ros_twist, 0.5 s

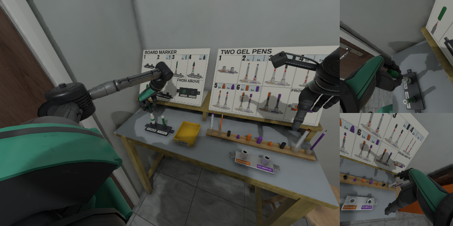R 596 33 227, 0 0 -100, 100 0 0, 96, tips 15 -12 123, 21 106 124, 4 106 125, -13 107 122, -28 104 102. L 421 562 131, 1 0 -100, 59 -81 1, 11, tips 15 -33 124, 25 -60 125, 5 -59 125, -10 -43 56, -22 -42 51. Base. Camera 128 65 493, 53 62 -58, 71 -70 -10

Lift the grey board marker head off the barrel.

right_twist: {linear: {x: 0.000, y: 0.000, z: 0.000}, angular: {x: 0.00, y: 0.00, z: 0.00}}
right_gripper: {position: 0.096}
right_thumb: {thumb_x: 0.000, thumb_y: 0.000, thumb_z: 0.000}
right_index: {index_x: 0.000, index_y: 0.000, index_z: 0.000}
right_middle: {middle_x: 0.000, middle_y: 0.000, middle_z: 0.000}
right_ring: {ring_x: 0.000, ring_y: 0.000, ring_z: 0.000}
right_little: {little_x: 0.000, little_y: 0.000, little_z: 0.000}
left_twist: {linear: {x: -0.017, y: 0.126, z: 0.020}, angular: {x: 0.00, y: 0.00, z: -1.63}}
left_gripper: {position: 0.000}
left_thumb: {thumb_x: 0.000, thumb_y: 0.000, thumb_z: 0.000}
left_index: {index_x: 0.000, index_y: 0.000, index_z: 0.000}
left_middle: {middle_x: 0.000, middle_y: 0.000, middle_z: 0.000}
left_ring: {ring_x: 0.000, ring_y: 0.000, ring_z: 0.000}
left_little: {little_x: 0.000, little_y: 0.000, little_z: 0.000}
cmd_vel: {linear: {x: 0.000, y: 0.000}, angular: {z: 0.000}}
